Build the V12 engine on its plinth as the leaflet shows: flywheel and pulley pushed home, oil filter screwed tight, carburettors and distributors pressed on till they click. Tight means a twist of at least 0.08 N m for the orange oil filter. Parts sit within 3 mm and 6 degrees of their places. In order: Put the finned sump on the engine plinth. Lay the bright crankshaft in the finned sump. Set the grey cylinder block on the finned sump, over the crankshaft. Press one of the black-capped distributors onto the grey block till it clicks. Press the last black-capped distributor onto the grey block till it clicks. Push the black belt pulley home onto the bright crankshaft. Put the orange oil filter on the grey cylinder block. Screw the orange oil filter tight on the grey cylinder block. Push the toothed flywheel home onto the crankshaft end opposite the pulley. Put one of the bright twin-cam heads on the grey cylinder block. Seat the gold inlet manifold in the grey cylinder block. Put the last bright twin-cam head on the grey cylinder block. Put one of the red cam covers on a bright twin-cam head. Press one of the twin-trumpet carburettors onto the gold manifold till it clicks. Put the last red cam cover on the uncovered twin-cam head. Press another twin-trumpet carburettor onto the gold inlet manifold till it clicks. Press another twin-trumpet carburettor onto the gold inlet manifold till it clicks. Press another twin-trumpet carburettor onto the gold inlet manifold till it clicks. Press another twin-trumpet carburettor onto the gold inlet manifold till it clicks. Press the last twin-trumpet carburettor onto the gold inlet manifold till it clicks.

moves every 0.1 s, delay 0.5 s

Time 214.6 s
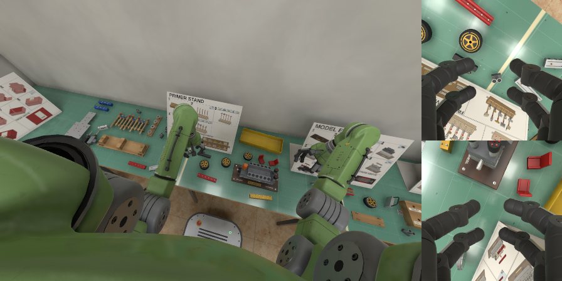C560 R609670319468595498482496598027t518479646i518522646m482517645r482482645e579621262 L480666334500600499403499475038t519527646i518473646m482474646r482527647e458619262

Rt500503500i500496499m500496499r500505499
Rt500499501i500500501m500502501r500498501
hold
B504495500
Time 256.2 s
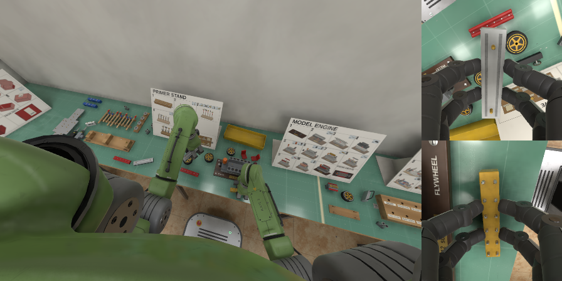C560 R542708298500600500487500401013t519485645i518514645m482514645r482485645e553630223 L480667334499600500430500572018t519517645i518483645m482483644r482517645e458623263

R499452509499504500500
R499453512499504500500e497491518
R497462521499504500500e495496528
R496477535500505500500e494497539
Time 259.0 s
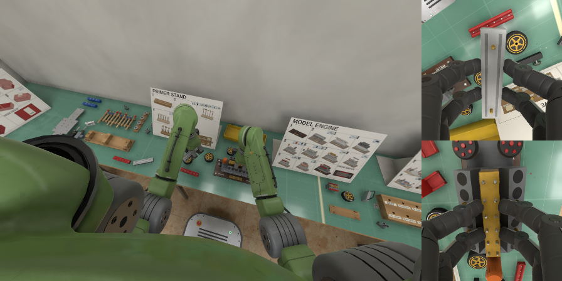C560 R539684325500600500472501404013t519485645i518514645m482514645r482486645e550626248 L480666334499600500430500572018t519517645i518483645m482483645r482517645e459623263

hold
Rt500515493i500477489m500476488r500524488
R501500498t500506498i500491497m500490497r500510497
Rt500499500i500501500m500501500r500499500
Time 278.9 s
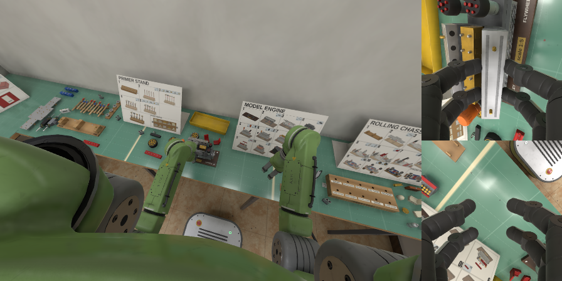C560 R572665309500600500413500451033t519475646i518524647m482525646r482475647e553620236 L481681343513588546479548415018t519518645i518484644m482483645r482517645e452624240

L499501498500501500500
L500503499500502499500
Re500499500 L500504500e501507500
Re500498500 L500504501e500509501
L500504501
L501504502
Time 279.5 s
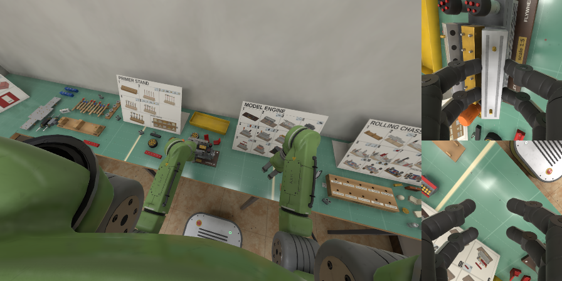C560 R571665309500600499413500451033t519475646i518524647m482525646r482475647e553620236 L480681343513588546479548415018t519518645i518484644m482483645r482517645e452625240

hold
L500501499
hold
hold
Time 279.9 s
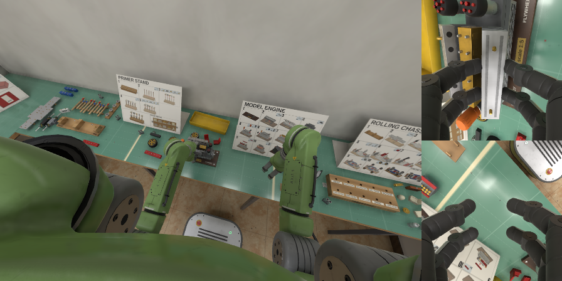C560 R572664309500600500413500451033t519475646i518524647m482525646r482475647e553618236 L480682343515588546478548415018t519518645i518484644m482483645r482517645e452626240

Lt500490496i500514495m500515494r500484493
Lt500501500i500501500m500501500r500499500
Li500499500m500499500r500501500
L500501500t500501500i500499500m500499500r500501500
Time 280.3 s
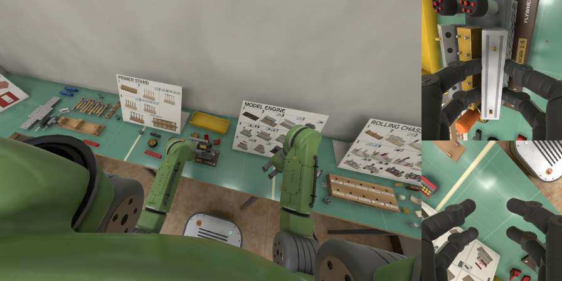C559 R572664309500600500413500451033t519475646i518524647m482525646r482475647e553618237 L481683344514588546478548415018t519518645i518484644m482483645r482517645e452626241

Lt500502500i500499500m500499500r500501500
Lm500499500r500501500
Li500499500
Lt500499500
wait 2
L498485496499500501500m500499500
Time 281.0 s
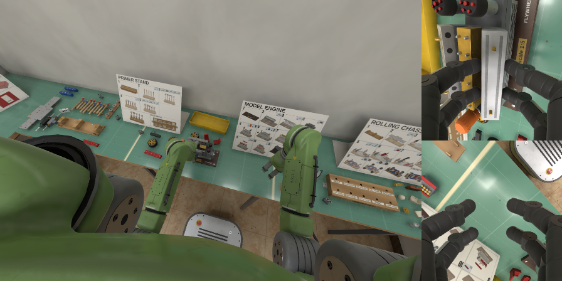C559 R572664309500600500413500451033t519475646i518524647m482525646r482475647e553618236 L481683344514588546478548415023t519520645i518481645m482481645r482519645e452626241

L497471496497500501500
L498465512489501503500t500501500
L500464531481501505500t500502500i500498500m500498500r500503500
L501463543478501507500t500503501i500496501m500497501r500504501
L499465544478501507500t500503501i500496501m500497501
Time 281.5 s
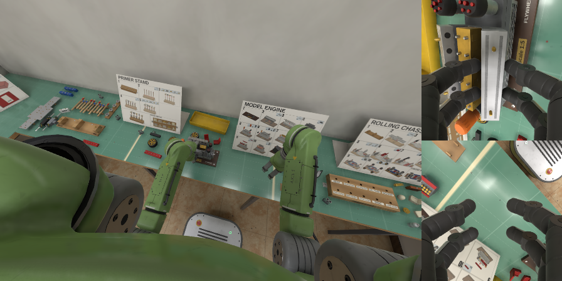C560 R572664309500600499413500451033t519475646i518524647m482525646r482475647e553618236 L481683344514588545478548415024t519520645i518480645m482480645r482520645e452626241

L487475538479502506500i500496501m500497501r500503501
L472488527482502506500t500502501m500498501
L460505509490502504500i500498501
L455519494497502501500
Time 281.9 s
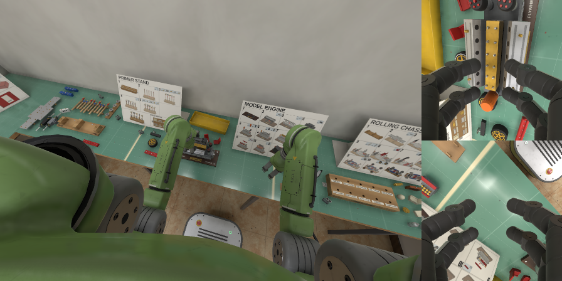C559 R572664309500600500413500451033t519475646i518524647m482525646r482475647e553618237 L480667354508597524474526407027t519522645i518479645m482478645r482522646e458620265

L454528486
L455528487501501500500
L455529488
L456530489500501501500
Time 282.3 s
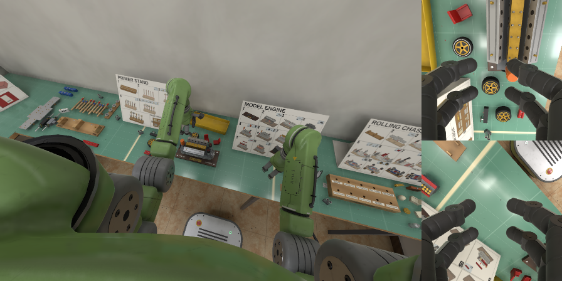C560 R571664308500600499413500451033t519475646i518524647m482525646r482475647e553618235 L469662364500600499471500404033t519525647i518476646m482475646r482524646e460609287

L456530489500502501500
L457530487
L458530486501501501500
L461529486501501501500
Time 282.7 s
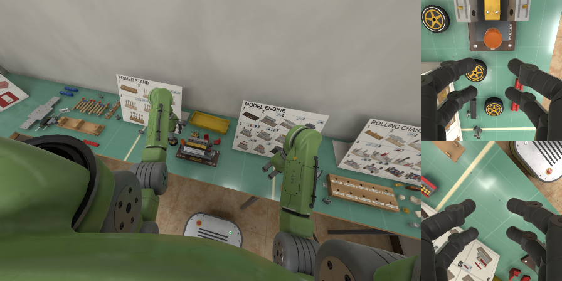C559 R572664309500600500413500451033t519475646i518524647m482525646r482475647e553618236 L450674360501600499469500405034t519525647i518475647m482475647r482525646e455616284

L467524488501501501500
L476518491
L487509495
L496503498
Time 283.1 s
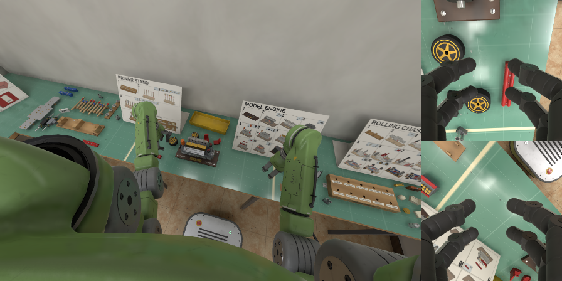C560 R571664309500600499413500451033t519475646i518524647m482525646r482475647e553618236 L431688355501600499467499406034t519525647i518475647m482475647r482525646e450622281

hold
hold
hold
hold
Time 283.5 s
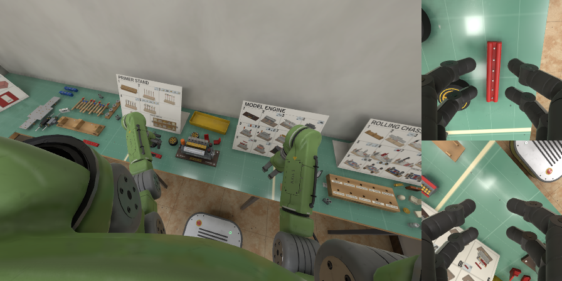C560 R572664309500600500413500451033t519475646i518524647m482525646r482475647e554618236 L421696352501600499466500406034t519525647i518475647m482475647r482525646e448626281

L494510501500501500500e497496505
L489520503
L489521504
L493518502
